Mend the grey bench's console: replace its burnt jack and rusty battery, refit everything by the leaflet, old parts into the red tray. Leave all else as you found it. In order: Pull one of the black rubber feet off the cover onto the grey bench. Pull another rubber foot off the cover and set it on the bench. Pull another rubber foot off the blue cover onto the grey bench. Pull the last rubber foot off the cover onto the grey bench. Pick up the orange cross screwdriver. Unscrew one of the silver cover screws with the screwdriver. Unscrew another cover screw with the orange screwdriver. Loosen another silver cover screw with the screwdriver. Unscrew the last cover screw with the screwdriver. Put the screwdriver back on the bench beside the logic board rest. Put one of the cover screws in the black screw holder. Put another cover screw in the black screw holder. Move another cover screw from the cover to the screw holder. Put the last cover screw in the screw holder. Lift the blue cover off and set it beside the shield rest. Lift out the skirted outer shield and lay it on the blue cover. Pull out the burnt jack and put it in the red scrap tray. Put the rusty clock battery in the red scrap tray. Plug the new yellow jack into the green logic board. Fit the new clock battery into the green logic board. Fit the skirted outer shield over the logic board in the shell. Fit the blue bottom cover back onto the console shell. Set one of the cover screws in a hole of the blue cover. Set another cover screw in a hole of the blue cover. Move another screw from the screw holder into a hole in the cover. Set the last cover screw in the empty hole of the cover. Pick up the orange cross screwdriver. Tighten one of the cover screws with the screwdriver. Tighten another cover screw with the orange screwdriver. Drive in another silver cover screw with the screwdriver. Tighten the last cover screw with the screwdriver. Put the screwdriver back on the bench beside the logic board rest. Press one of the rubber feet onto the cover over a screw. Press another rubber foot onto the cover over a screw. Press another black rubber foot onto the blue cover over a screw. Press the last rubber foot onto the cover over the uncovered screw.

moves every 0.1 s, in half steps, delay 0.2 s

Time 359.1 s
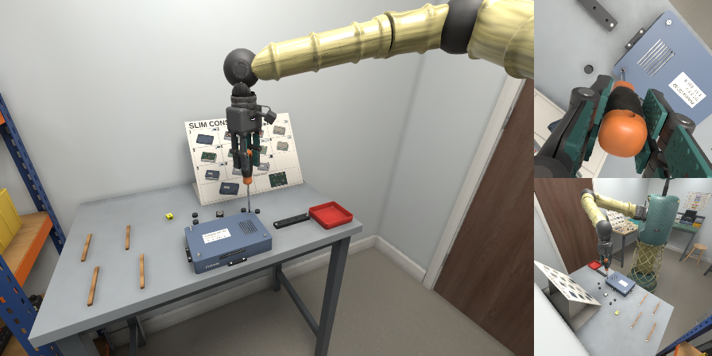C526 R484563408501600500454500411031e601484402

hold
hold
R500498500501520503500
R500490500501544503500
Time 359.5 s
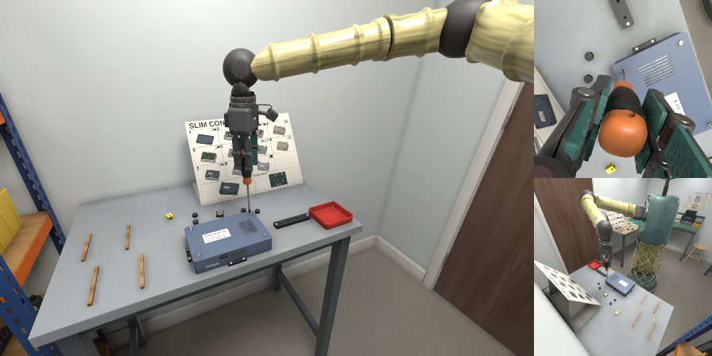C526 R484563408501600500471500404031e601485402

R501488503501572503500
R502492501502592501500
R502496501500602500500
R502498501500604500500
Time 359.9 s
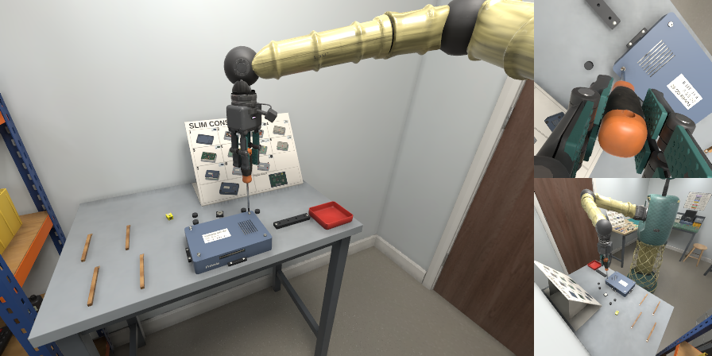C526 R484562409500600500429500430031e602482402

R502498501500604500500
R503498499500606500500
R504498497500606500500e504492497
R504498497502604501500
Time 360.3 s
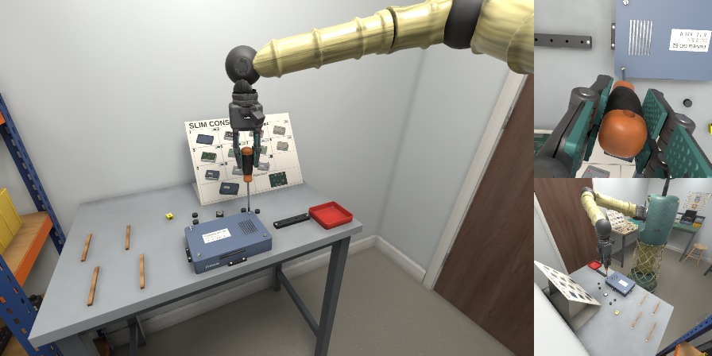C526 R485562409500600499400500500031e602479401

R504498497502604501500
R502498496500606500500
R502498496500604500500
R502498496500604500500
